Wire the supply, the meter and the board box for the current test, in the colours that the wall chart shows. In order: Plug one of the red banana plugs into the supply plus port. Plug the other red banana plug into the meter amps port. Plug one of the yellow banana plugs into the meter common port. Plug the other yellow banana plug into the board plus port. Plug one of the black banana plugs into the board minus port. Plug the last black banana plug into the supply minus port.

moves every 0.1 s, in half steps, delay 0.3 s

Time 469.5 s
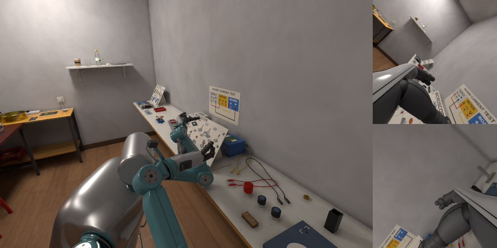C521 R506570389517493598598510484096t515488623i521606624m504606625e493625302 L506583504573495569569500427096t515512623i521394624m504394625e521652452

hold
R500498500 L498498500
R498490500e493488496 L498490500e498490482
R496480501e486476491 L496480501e492482467
R494472499500500498500e481468488 L496472501500500498500e486478466
R496466501e477464489 L496466501e480474470
R498458500e475458491 L498460500e477466473
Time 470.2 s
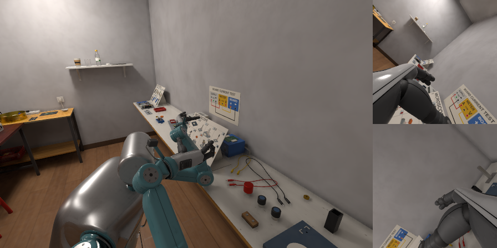C521 R506568389517493598598510484096t515488623i521606624m504606625e493624302 L506582504573495568569500427096t515512623i521394624m504394625e521651451

R496450501e474452494 L498450500e477458473
R498444500e474448496 L498444500e479450474
R500450500e477454497 L500450500e479456480
R500456500e479460497 L500458498e476464485
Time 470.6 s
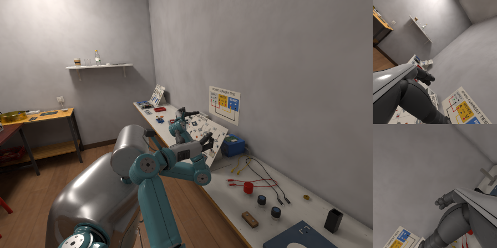C521 R505561389517493598598509484096t515488623i521606624m504606625e488616300 L505575504573494568569499427096t515512623i521394624m504394625e517644444

R500460500e479462497 L500460500e477466489
R500458500e479460497 L500458500e479464489
R500460500e479462499 L498458500e479464489
R498458500e479460499 L500458500e477462489
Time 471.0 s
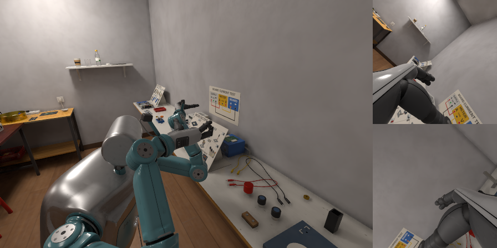C521 R504549389517493598598509484096t515488623i521606624m504606625e483606299 L504563504573494569569499427096t515512623i521394624m504394625e512635440

R500458500e479462499 L500458500e477464491
R500456498e479460499 L500456500e478462493
R502458500e479460499 L500458500e478462493
R500456500e479458499 L500458500e477462491
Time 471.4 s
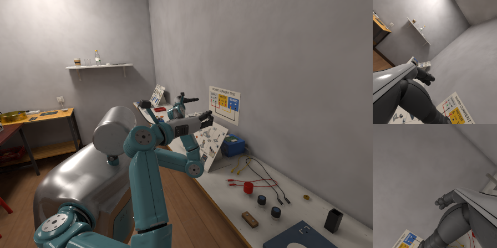C521 R504540389517493598598509484096t515488623i521606624m504606625e479597299 L504554504573494569569499427096t515512623i521394624m504394625e508627437

R500458500e481460498 L500458500e478462493
R500456500e481458498 L502456500e480460494
R502460500e482460500 L502458500e480460494
R502458500e482460500 L502458500e480460492
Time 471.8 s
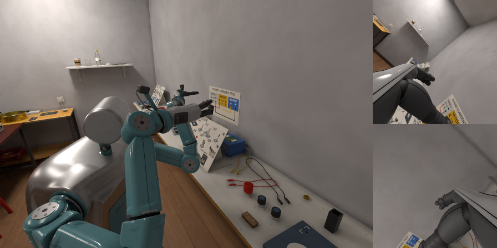C521 R504531389517493598598509484096t515488623i521606624m504606625e474589299 L504545504573494569569499427096t515512623i521394624m504394625e503619436

R500460500e482460500 L500460500e480462494
R500458500e484460500 L500458500e481460496
R502458500e484458500 L502458500e481460496
R502458500e484458500 L502458500e480458494
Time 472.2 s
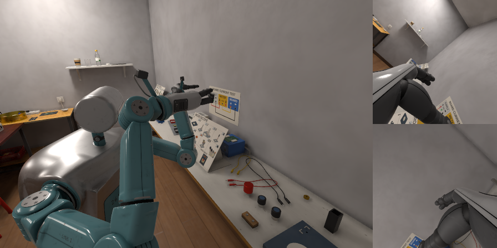C521 R504522389517493598598509484096t515488623i521606624m504606625e471580299 L505536504572494569569499427096t515512623i521394624m504394625e498610434

R502458500e484458500 L500458500e482458494
R502460500e484460500 L502460500e483460496
R502458500e486458501 L502458500e483458496
R502458500e486458501 L502458500e483458496
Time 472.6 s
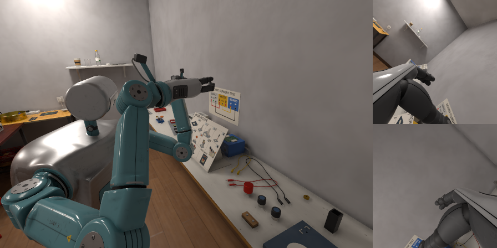C521 R504514389517493598598509484096t515488623i521606624m504606625e467571299 L505527504572494569569499427096t515512623i521394624m504394625e494602434

R502458500e486456501 L502458500e485458495
R504460499e486460501 L502460500e485460495
R504466499e485462499 L502464500e483462496
R502472500500500502500e487468497 L502472500e481470496
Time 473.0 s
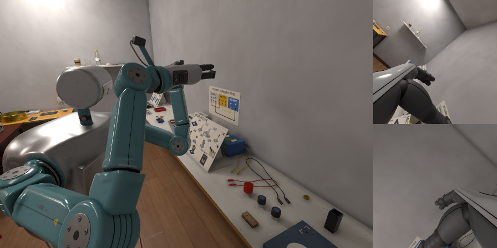C521 R505506389517493598598510484096t515488623i521606624m504606625e464562299 L505520504573494569569499427096t515512623i521394624m504394625e491593433

R502480500e489476498 L502480500500500502500e486480495
L504490499e493488496
R504498499
hold
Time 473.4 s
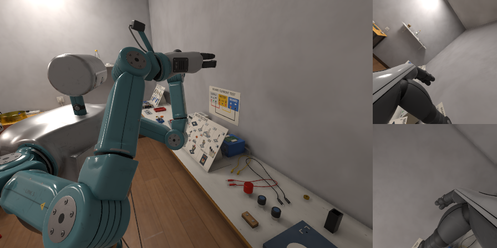C521 R505498389517493598598510484096t515488623i521606624m504606625e461554299 L505512504573494569569500427096t515512623i521394624m504394625e487586432

hold
hold
hold
hold
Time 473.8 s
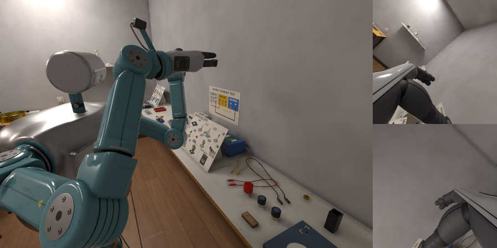C521 R506498389517493598598511484096t515488623i521606624m504606625e460553299 L506511504573495569569500427096t515512623i521394624m504394625e486584431

Li499500500m500505500
Li497500500m500529496
Li495500500m501553477
Li495500500m502553460
Lm502532455
hold
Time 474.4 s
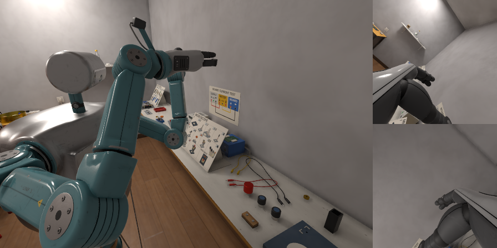C521 R506497389517493598598510484096t515488623i521606624m504606625e460553299 L506511504573495569569500427096t515512623i520394624m504403625e486584431

hold
Lm500501496
hold
Ri499500500m500496500
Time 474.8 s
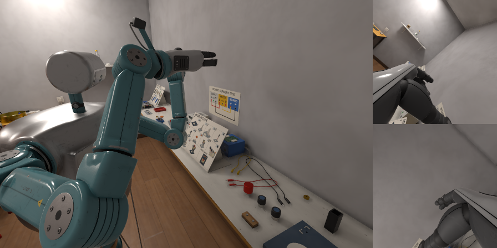C521 R506497389517493598598510484096t515488623i521606624m504606625e460553299 L506511504573495569569500427072t515512623i515395624m506455582e486584431

Ri497500500m500476497
Ri496500500m501449480
Ri495500500m502445456
Rm502465456
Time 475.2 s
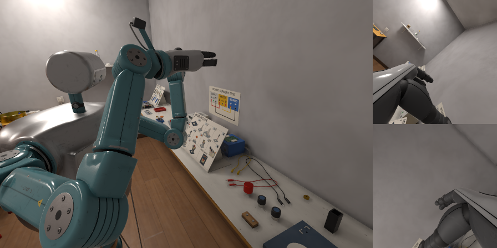C521 R506497389517493598598510484096t515488623i521606624m504606625e460553299 L506511504573495569569500427072t515512623i515395624m506456574e486584431

Rm501487473
hold
Rm500499495
hold
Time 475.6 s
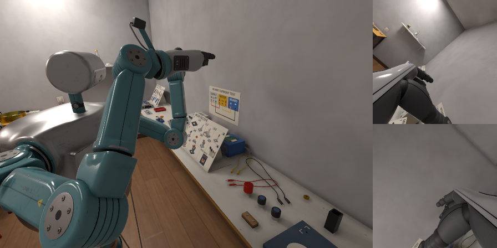C521 R506497389517493598598510484072t515488623i516605624m506545582e460553299 L506511504573495569569500427072t515512623i515395624m506457574e486584431

hold
hold
hold
hold
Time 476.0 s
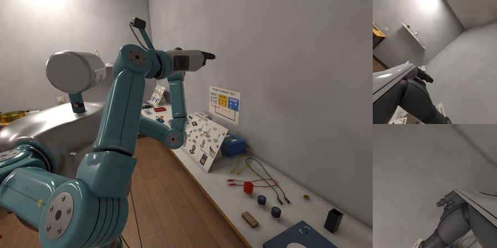C521 R506497389517493598598510484072t515488623i515605624m506544575e460553299 L506511504573495569569500427072t515512623i515395624m506457574e486584431

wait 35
R499510494t500501500i500495501 L503510495t500499500i500505501e497512505
R498518490t500506502i500488502 L506518490t500494502i500512502e494522510
R500516490t500512501i500484498 L504514493t500488501i500516498
Rt500514500i500486494 L501506498t500486500i500514494
Rt500511498i500488487 Lt500488498i500512487
Rt500509493i501489485 Lt500491493i501511485
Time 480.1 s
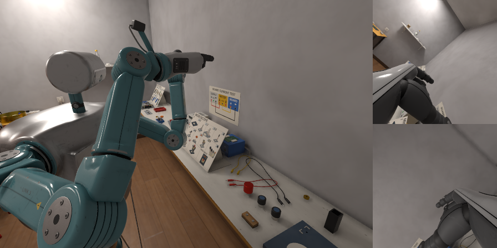C521 R506499388517493598598510484068t515489623i515600625m506544575e460554298 L506513503573495569569500427067t515511623i515400625m506457574e486587432

Rt500511487i501490489 Lt500490487i501510489
Rt500511485i501490495 Lt500490485i501510495
R497500503500498502500t501511488i501491499 Lt501489488i501509499
R492502508503494503500t501511494i501489500 Lt501488494i501511500
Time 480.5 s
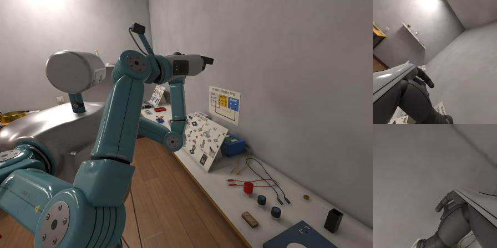C521 R506500387517493598598510484042t515505622i516580613m506544575e459555297 L507514503573495569569500427041t515494622i516420613m506457574e485587432

R486504511505488505500t501510498i501495500e500506498 Lt501490498i501505500
R481508515508484506500t501510499i501495499e496504493 Lt501490499i501504500
R477508516509480510500t501507500i500498500e493502487 Lt501493500
R469508518511474514500t500498500i500497499e493506489 Lt500501500i500503499
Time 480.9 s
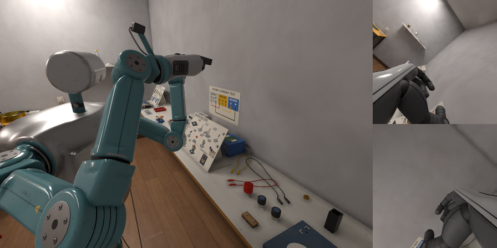C521 R505500388516493598598511485024t516517608i517570608m506544575e460555298 L507514503573495569569500427024t516483608i517430608m506457574e485587432

R463506519516470515500t500501498i501492497m500500498e493510489 Lt500500498i501508497m500500498
R459506518521468518500t500500499i500499500m500500499e493512489 Lt500500499i500501500m500499500
R458500514524466523500t501503500e493510487 Lt501497500m500500501
R457494508527464527500t500502500i500501500e490510486 Lt500497500i500501500m500500501
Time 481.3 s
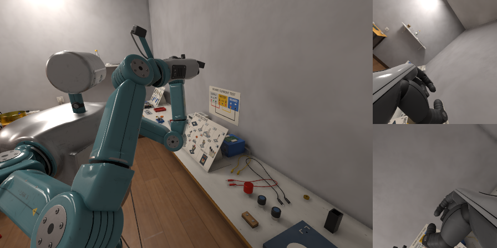C521 R500501391504488599598518498011t517529607i518564608m506544575e459556296 L507514503573495569569500427010t517471607i518436608m506457574e485587432

R457490502532464531500t500502501i500502501m500500501e490512486 Lt500498500i499498500
R460484495535464537500e488512482 Lt500499500
R470480485540464540500e488516484
R480474476546466545500e488516484
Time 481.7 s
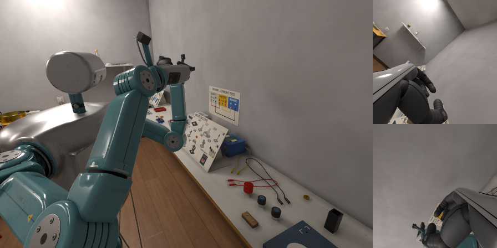C521 R490501394482468593590532529009t518529606i518562607m506544573e457558293 L507514503573495569569500427008t518471606i518438608m506456574e485587432

R496474466549470550500e488518484
R514474456550476556500e486518483
R535480447552480562500e484518483
R552490442553484568500
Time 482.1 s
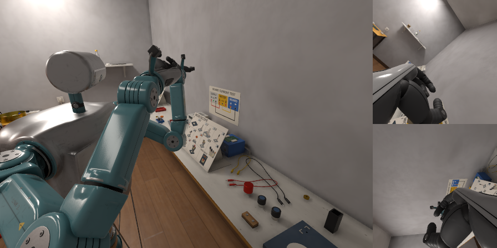C521 R483495391474437573568542560008t518530607i518563608m506544574e454561290 L507514503573495569569500427008t518470606i518436608m506457574e485587432

R574508437552492572500
R587530432551498576500e481516480
R595554430548502581500e478516478
R601582433543506584500e479514480
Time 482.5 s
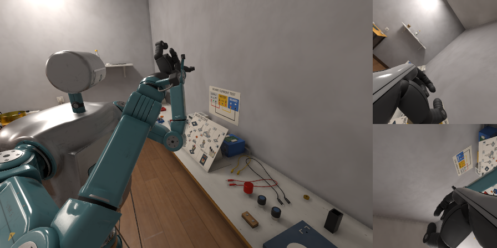C521 R490490379501409541539538584008t517530607i518563608m506544574e451564286 L506513503573495569569500427008t518470606i518436608m506457574e485587432

R597608434539510587500e477512481
R587632434534512591500e475510479
R571650434530514592500e469506474
R552664434527514590500e467504475
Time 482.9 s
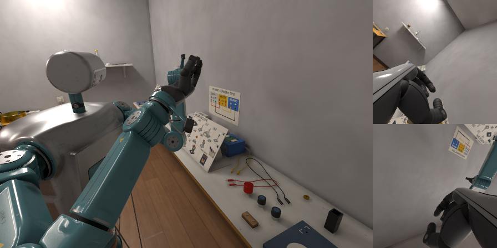C521 R512501363553416508522523595008t517530607i518563608m506544574e447567282 L507514503573495569569500427008t518470606i518436608m506457574e485587432

R530668435527514588500e465504473
R509668434527514586500
R491662434526516582500
R473650439527518578500
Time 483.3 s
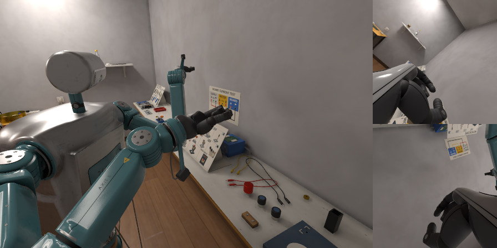C521 R528529350590458488519515597008t517530607i518563608m506544574e440570277 L507514503573495569569500427008t518470606i518436608m506457574e485587432

R458636442528518574500
R449622448529518569500
R444608454527518563500e458492479
R439592461526518558500e461490483
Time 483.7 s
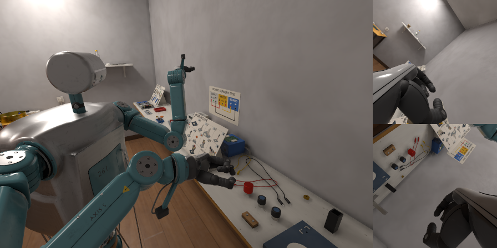C521 R527570334593527474524508597008t517530607i518563608m506544574e432570271 L507513503573495569569500427008t518470606i518436608m506457574e486587432

R439574467524516550500e463490484
R442562473521514544500
R447550478517514539500
R455538484517514535500
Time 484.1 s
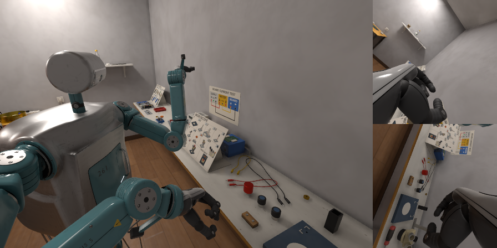C521 R515595324567570474535502594008t517530607i518563608m506544574e423569267 L507514503573495569569500427008t518470606i518436608m506457574e485587432

R460530489515510527500
R469522491511508520500
R480514494508506515500
R489508498
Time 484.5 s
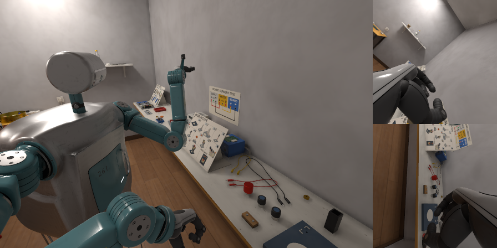C521 R503606320544587479543500590008t517530607i518563608m506544574e417569265 L507514503573495569569500427008t518470606i518436608m506457574e486587432

L500500500
hold
hold
hold
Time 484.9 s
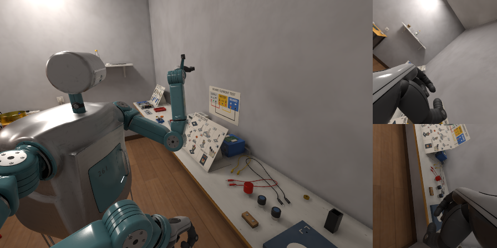C521 R497610318530594484548500588008t517530607i518563608m506544574e414569264 L507514503573495569569500427008t518470606i518436608m506457574e486587432

L503498497500502500500
L512496491501506498500e499502506
L524492480503512495500e501506514
R500500500 L536488471505518495500e503508520
L548488458507524496500e503510522
L559488445508530498500e503512528
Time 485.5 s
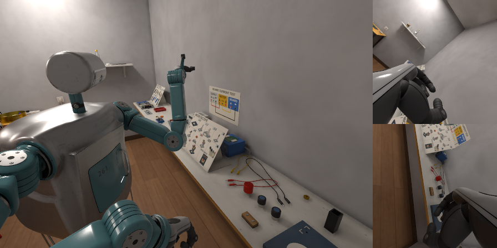C521 R497610319530594484548500588008t517530607i518563608m506544574e414569264 L508513502574494567567500426008t518470606i518436608m506457574e486587433

L572494430510536500500e502514534
L583502415509540504500e501516539
L591520398511546512500e500518543
L596542385511548520500e497518550
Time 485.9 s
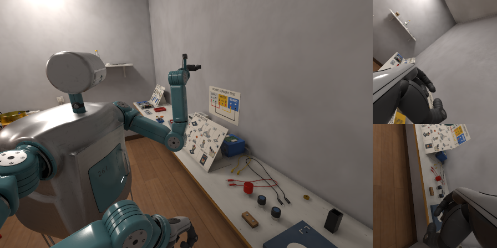C521 R497611319530594484548500588008t517530607i518563608m506544574e414569264 L518510493583489554555502416008t518470606i518436608m506457574e486589437

L598574376511550530500e494520555
L595606373512548542500e493520559
L587638371515546554500e493516559
L574656369521546561500e494508555
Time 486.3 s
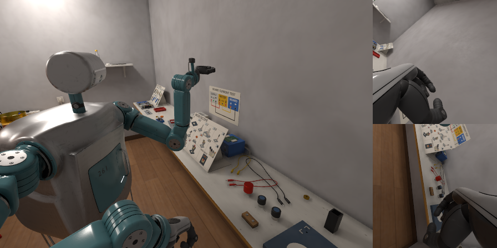C521 R497611318530594484548500588008t517530607i518563608m506544574e414569264 L534513475595491529530510405008t518470606i518436608m506457574e486593446

L557658369530548565500e500496545
L542650367536550565500e507482531
L528638368539552561500e515466521
L514628375540552556500e520454514
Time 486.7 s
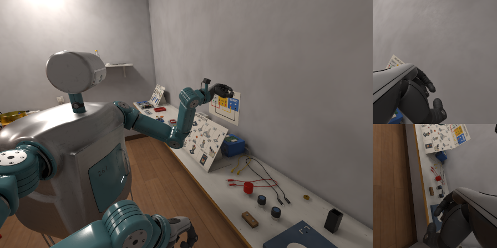C521 R497611318530594484548500588008t517530607i518563608m506544574e414569264 L555542443596526494488525404008t518470606i518436608m506457574e485596458

L500618395537548553500e521444511
L490606422531538552500e523436509
L483596455528528549500e521430511
L480590484526518547500e519430512
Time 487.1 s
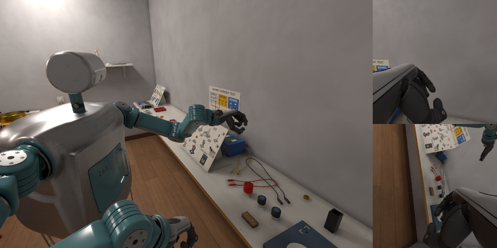C521 R497610318530594484548500588008t517530607i518563608m506544574e414569264 L560570418575563479449534421008t518470606i518436608m506457574e487590463

L478584513524506548500e513430513
L480572538521498544500e510432514
L480552554519490539500e506432515
L478538563518484533500e503436514
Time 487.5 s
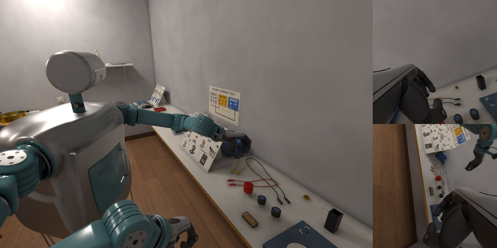C521 R497611318530594484548500588008t517530607i518563608m506544574e414569264 L556596405538591485420524445008t518470606i518436608m506457574e492577465

L477524567517480527500e499440515
L476516571516478523500e497446513
L476508571515478519500e496452511
L479504569512476516500e495454512
